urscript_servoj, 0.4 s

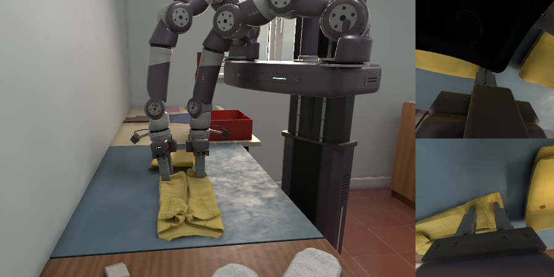R joints 9 42 74 57 19 16 -167, 337 -214 19, -11 11 -99, -65 -76 -1, 40. L joints -65 69 28 68 -8 17 44, 237 -173 15, 2 4 -100, -48 -88 -5, 5. Torso joints 841. Base. Camera 832 660 403, -58 -77 -25, -80 60 1
servoj([0.1569, 0.7277, 1.2865, 0.9887, 0.3235, 0.2826, -2.9071]) # right
rq_move(147) # right
servoj([-1.1381, 1.2007, 0.4809, 1.1884, -0.1351, 0.3037, 0.7694]) # left
rq_move(241) # left
set_torso([0.841])
set_base([0.000, 0.000, 0.0000])

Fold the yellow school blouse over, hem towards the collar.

servoj([0.2274, 0.5074, 1.5199, 0.9436, 0.4248, 0.2650, -3.0243]) # right
rq_move(134) # right
servoj([-1.1358, 1.2124, 0.4813, 1.1817, -0.1361, 0.3010, 0.7670]) # left
rq_move(255) # left
set_base([0.000, 0.000, 0.0002])
